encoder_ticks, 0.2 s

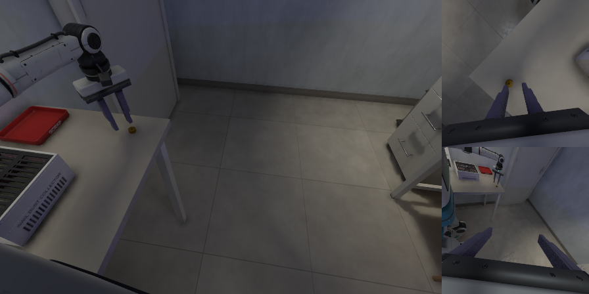R joints 78 120 -39 116 -34 80 -55, 300 -362 423, 54 55 -64, 83 -47 29, 128. L joints 72 53 -70 58 78 -89 65, 545 481 50, 0 0 -100, -89 46 0, 37. Torso joints 350. Base. Head 17 49. Camera 145 23 517, 63 19 -75, 29 -96 0
2936,3414,1602,3369,1664,2963,1419,128,2866,2649,1255,2703,2935,1036,2793,37,350,0,0,2048,2243,2601

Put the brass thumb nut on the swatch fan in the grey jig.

2936,3415,1602,3370,1664,2963,1419,128,2874,2617,1255,2673,2927,1034,2806,37,350,0,0,2048,2243,2601
